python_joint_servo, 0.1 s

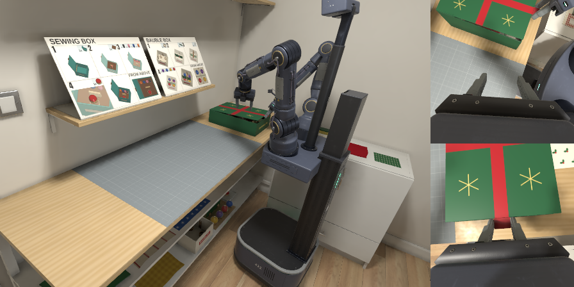R joints 2 8 3 143 -78 16 62, 356 -208 125, 43 6 -90, 14 -99 0, 36. L joints -24 3 -9 121 3 47 -56, 363 100 244, 15 -41 -90, -92 -39 2, 68. Torso joints 556. Base. Camera -371 1301 684, 54 -71 -45, -76 -64 9
right.servo_j([0.039, 0.137, 0.054, 2.490, -1.362, 0.276, 1.087])
right.gripper.move(0.036)
left.servo_j([-0.416, 0.052, -0.161, 2.108, 0.053, 0.814, -0.976])
left.gripper.move(0.068)
torso.move(0.556)
base.move(0.000, 0.000, 0.000)

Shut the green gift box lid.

right.servo_j([0.036, 0.155, 0.049, 2.488, -1.384, 0.277, 1.111])
right.gripper.move(0.001)
